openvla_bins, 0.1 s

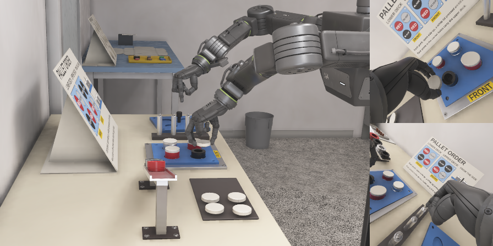R -8 -74 1599, -16 99 1, -88 -14 -45, 0, tips 17 37 67, 14 40 105, 5 37 62, -8 34 56, -19 32 50. L 48 48 1381, -3 97 26, 99 0 12, 34, tips 13 -15 105, 20 -61 105, 5 -61 105, -9 -34 48, -18 -35 44. Camera 476, 3 -96 -26

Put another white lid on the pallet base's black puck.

128 127 132 128 128 128 0 128 128 128 128 128 128 128 128 128 128 128 128 128 128 128 127 128 133 128 128 128 60 128 128 128 128 128 128 128 128 128 128 128 128 128 128 128
